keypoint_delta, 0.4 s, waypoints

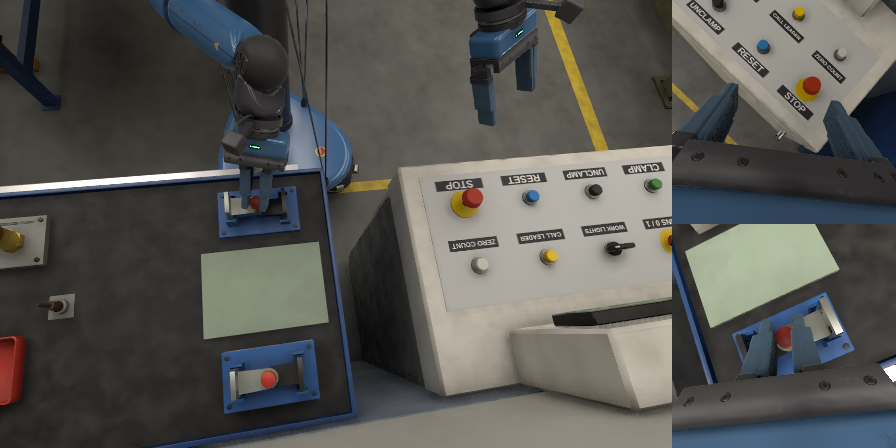R -79 604 219, -8 74 -66, -99 0 13, 20. L 333 482 367, 44 76 -47, -73 0 -68, 94. Base. Camera 676, 10 95 29, 99 -10 0

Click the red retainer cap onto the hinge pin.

R500501501513500498487500501 L500500501 B500500500
